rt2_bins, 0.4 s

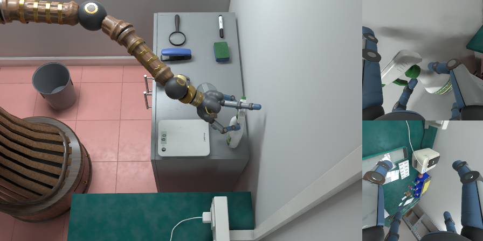R 661 -715 272, 70 -42 -57, 34 -51 79, 195, tips 0 -110 179, 109 0 179, 0 109 179, -109 0 179. L 1080 -70 184, 86 -24 -45, -27 -96 0, 47, tips 0 33 178, 142 0 161, 0 -33 178, -145 0 158. Camera 840 -670 1470, 1 42 -91, 100 -1 1

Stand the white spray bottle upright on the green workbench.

0 128 128 128 128 128 128 0 128 128 128 128 128 128 128 128 128 128 128 128 129 128 128 128 128 128 190 128 129 128 128 128 128 128 128 128 128 128 128
